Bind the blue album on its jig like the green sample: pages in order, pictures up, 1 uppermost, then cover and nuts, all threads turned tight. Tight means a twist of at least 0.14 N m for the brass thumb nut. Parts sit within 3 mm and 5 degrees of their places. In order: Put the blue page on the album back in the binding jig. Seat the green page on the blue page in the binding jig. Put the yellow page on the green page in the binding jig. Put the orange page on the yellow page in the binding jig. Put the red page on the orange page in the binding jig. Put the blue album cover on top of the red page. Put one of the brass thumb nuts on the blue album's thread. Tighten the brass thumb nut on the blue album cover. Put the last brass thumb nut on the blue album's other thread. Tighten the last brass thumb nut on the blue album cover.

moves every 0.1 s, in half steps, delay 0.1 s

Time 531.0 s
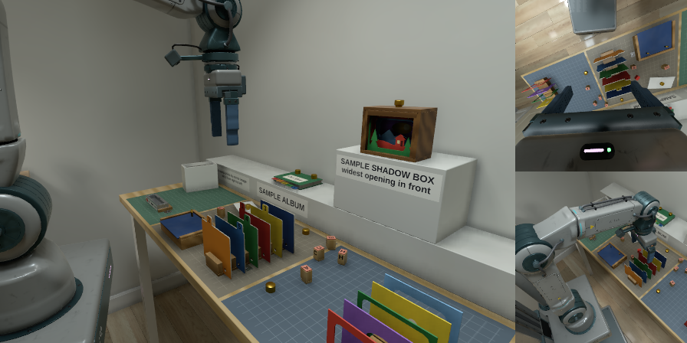C516 R481526401500600499465501594110e405453361

hold
B495500503
B483500511
B467499523
B453499534
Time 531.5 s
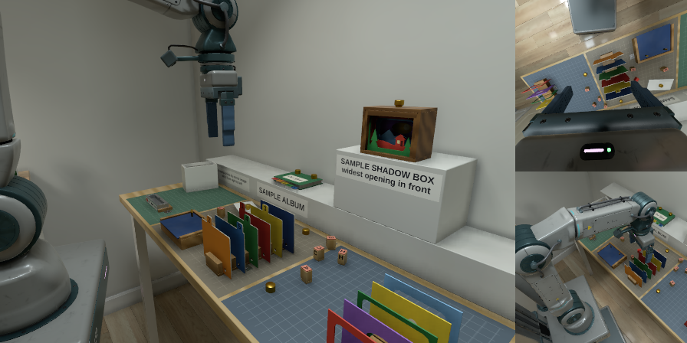C516 R477527401500600499463501593110e403453360

R496498500 B445498539
B442498539
B446498538
B455499530
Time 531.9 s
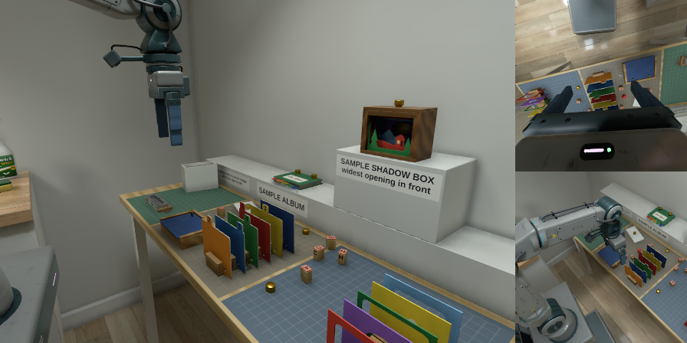C516 R450526402500600499453501588110e383453353

B469499521
B485500509
R504502500
hold
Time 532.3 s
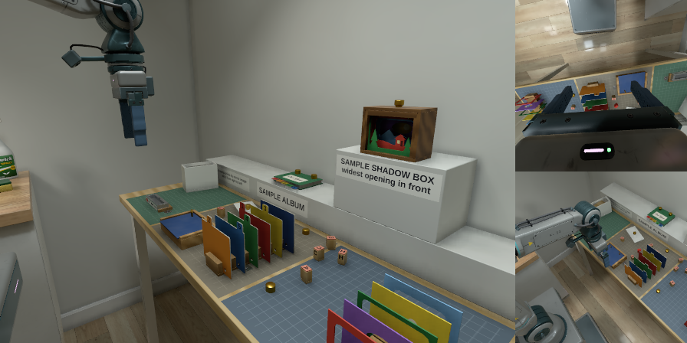C516 R437526401500600499448501586110e369453347

hold
hold
hold
hold
R510508499498486503460
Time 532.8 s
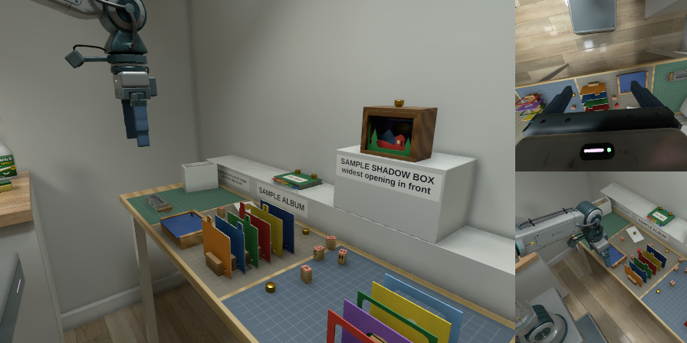C516 R438527400500600499449501586110e370453348

R523520500495470509460
R541534501488452512460
R553542501485438514460
R558546497482430515465
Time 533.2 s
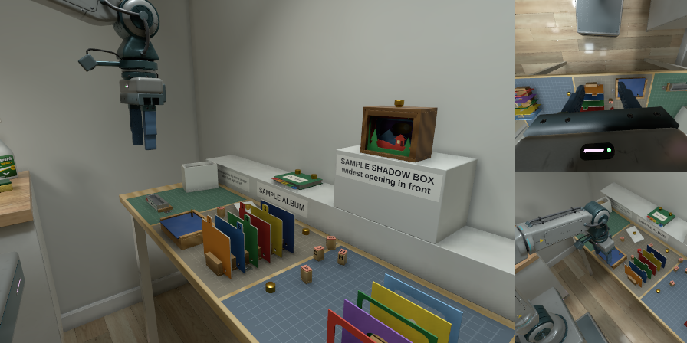C516 R442530400496600495433501574062e376454352

R560548496480428514500
R562548497478428510500
R564546498477428507500
R565546497476428502500
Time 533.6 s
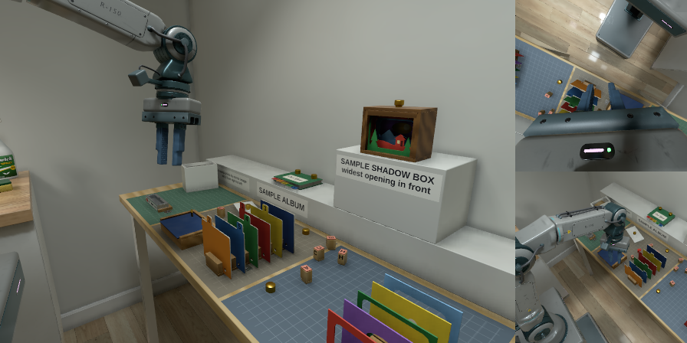C516 R453538400492598480408500539027e391458363

R567546498477428500500
R570548500477428496500
R576552501478430494500
R582558503482434494500
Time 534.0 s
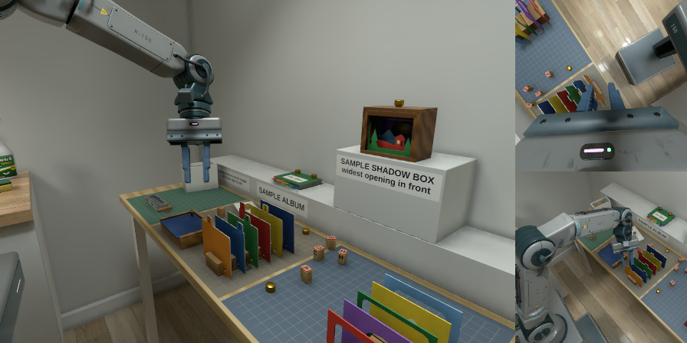C516 R469549400507592460402500482027e401464371

R585562506487442495500
R570552504494460494500
R545536503498476496500
R521516501
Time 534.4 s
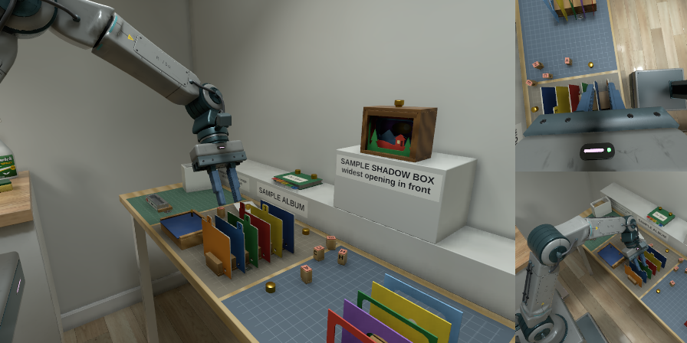C516 R485561401526587458416499445027e409469376

R509506501501496498500
hold
hold
hold
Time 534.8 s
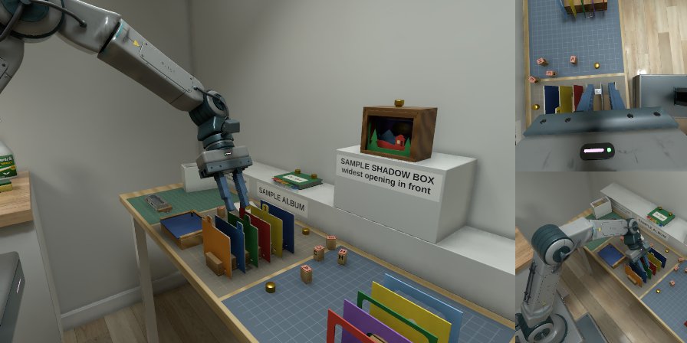C516 R488563401529587459419500441027e411470377

hold
R498508499
R500516500
R503530499
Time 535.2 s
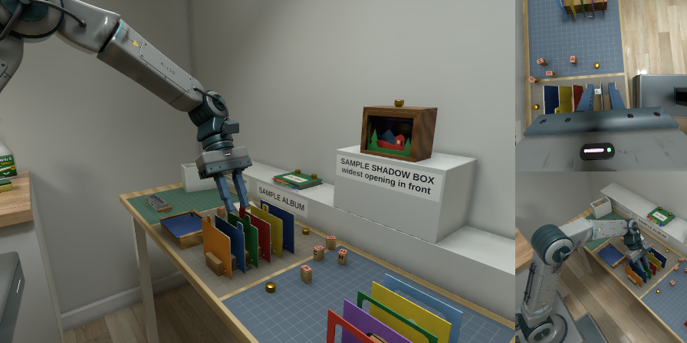C516 R488564401529587460419500441027e411470377

R504538500
R503538499
R502532501
R500524500
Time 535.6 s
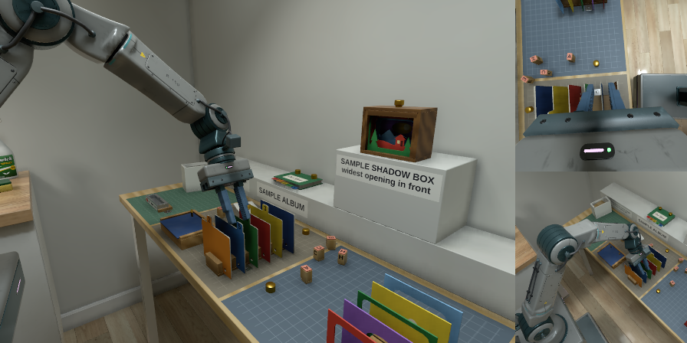C516 R489571401529587459419500441027e413473379

R500518500
R500510500
R500504500
hold
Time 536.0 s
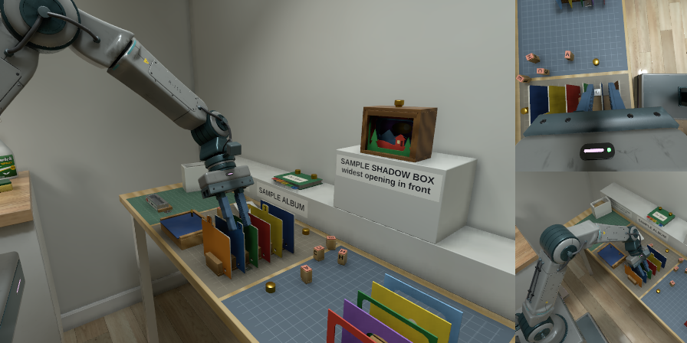C516 R489575401529587459419500441027e414474380

R500500500500502500474
hold
hold
hold
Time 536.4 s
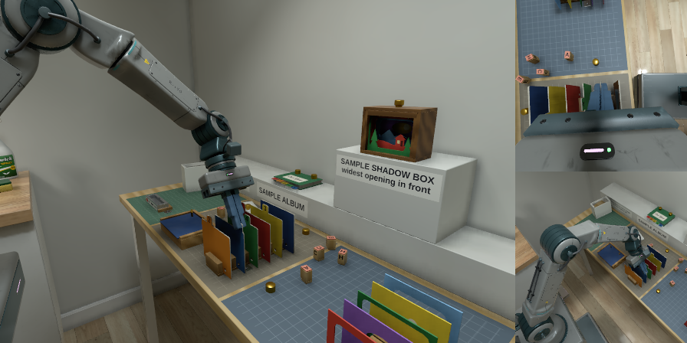C516 R489575401529587459419500442001e415474380

R500490500
R500474500
R497452501501500498500
R492434502503500495500
R479420508508500486500
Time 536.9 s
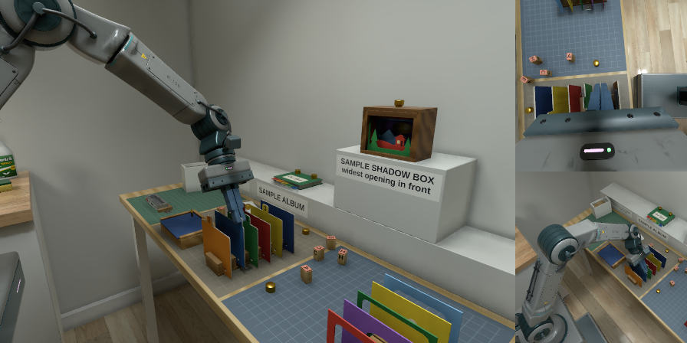C516 R488570401529587459418500442001e413473379

R462412512515500479500
R449414519521500473500
R444422523523500469500
R441442532523500469500
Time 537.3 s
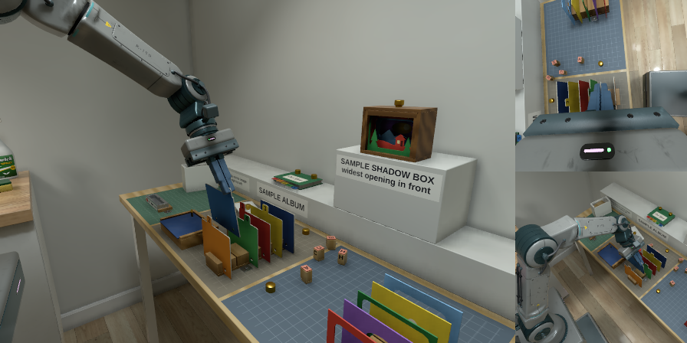C516 R482553403541585468420517443001e399463371

R439466540523500469500
R434488549523500469500
R431506557523500469500
R431522561523500469500
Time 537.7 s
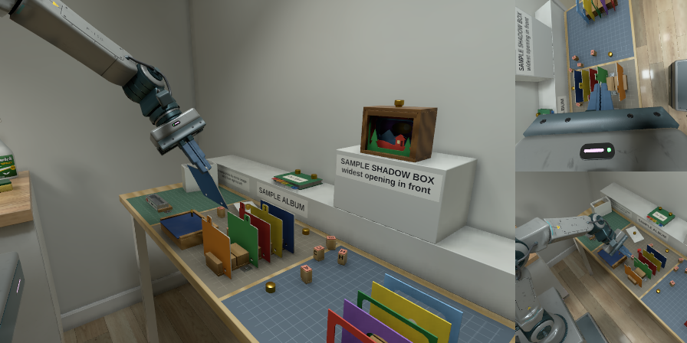C516 R471545410558579480426541447001e384457364

R433536562523500469500
R437548558523502469500
R442562554523502469500
R449574546522502471500
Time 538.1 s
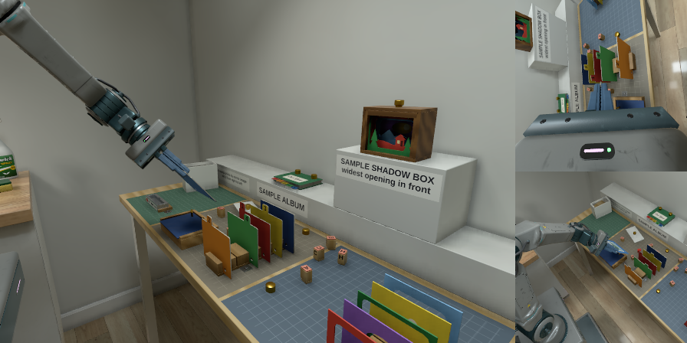C516 R457549423575566492439565455001e380457368

R459582538522502471500
R469576528519502476500
R480558518515500483500
R489532510508500491500
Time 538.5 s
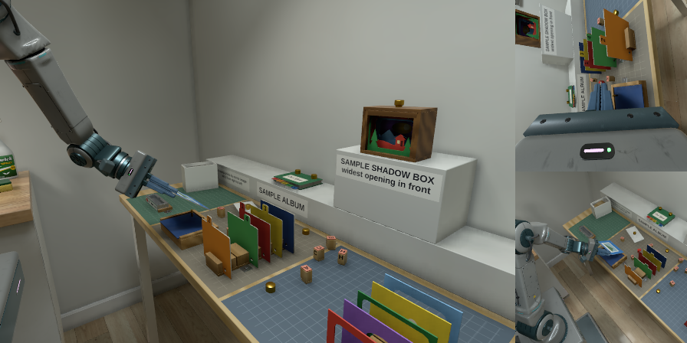C516 R446566433588547502456584468001e383464387

R497512501
R500504500
hold
hold
